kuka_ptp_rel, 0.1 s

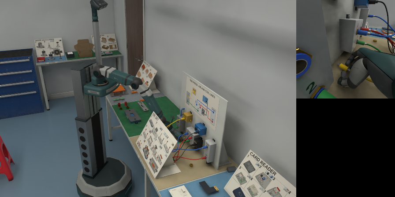R joints 0 92 56 -19 52, 789 34 851, 38 47 -79, 78 -63 0, 13, tips 17 27 106, 18 67 108, 6 43 74. Torso joints 859. Base. Camera 1234 -1655 2063, -37 82 -44, 91 41 0

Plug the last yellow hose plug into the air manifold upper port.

PTP_REL {A1 0.02, A2 0.05, A3 -0.12, A4 0.09, A5 -0.03}
GRIP(11.7)
SET_thumb({thumb_x -0.1, thumb_y 2.9, thumb_z 0.3})
SET_index({index_x -0.5, index_y -2.5, index_z 0.8})
